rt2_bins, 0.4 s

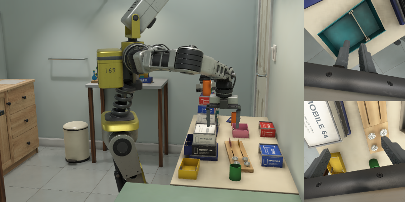R 371 -292 156, -1 1 -100, 94 -34 -1, 104. L 501 330 96, 7 -17 -98, -93 -37 0, 20. Base. Camera -120 -1643 577, 14 97 -22, 99 -15 -2

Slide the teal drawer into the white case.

0 159 73 119 128 127 128 13 125 137 132 116 124 71 209 128 128 128
